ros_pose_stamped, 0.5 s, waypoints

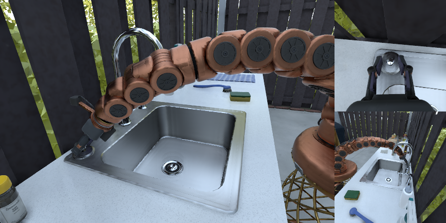R 824 366 943, 69 10 -72, 14 -99 0, 41. Camera 375 699 1261, 38 -83 -41, -92 -39 -5
pose: {position: {x: 0.8240, y: 0.3659, z: 0.9426}, orientation: {x: -0.925, y: -0.065, z: -0.373, w: 0.028}}
gripper: {position: 0.0410}

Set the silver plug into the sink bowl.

pose: {position: {x: 0.8247, y: 0.3653, z: 0.9404}, orientation: {x: -0.925, y: -0.065, z: -0.374, w: 0.028}}
gripper: {position: 0.0010}
